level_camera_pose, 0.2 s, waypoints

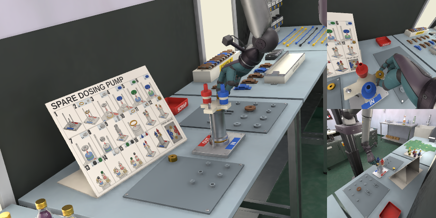R 137 407 1262, -46 88 -11, -24 0 97, 12, tips 13 27 124, 16 63 125, 7 44 63, -10 42 56, -22 42 51. Base. Camera 1369, -4 32 95, 99 13 0
R534602565454588489476500597012t500500500i500500500m500500500r500500500l500500500 B500500500

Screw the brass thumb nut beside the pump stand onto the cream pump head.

R534602565454588492483500599000t501502499i500497499m500499501r501500500l501499501 B499500500
